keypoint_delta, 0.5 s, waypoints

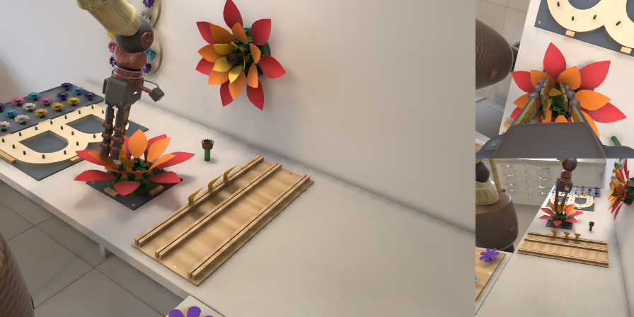R -267 562 970, -21 97 -12, 24 17 96, 26. Base. Camera 647, 3 51 86, 100 -6 0

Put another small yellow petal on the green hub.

R500501500497497484504503512 B500500500
